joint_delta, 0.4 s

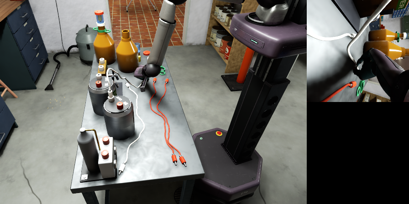R joints 24 91 6 73 74 -51 -75, 473 -315 18, -46 -44 -77, 70 -72 0, 2, tips 15 34 124, 16 60 125, 7 43 68, -10 41 60, -21 41 54. Torso joints 897. Base. Camera 754 671 726, -24 -72 -65, -95 32 0

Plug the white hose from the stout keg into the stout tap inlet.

R500485498533459490565498t504531485i507468484m500501495r499502496l500501498 T498 B500500500
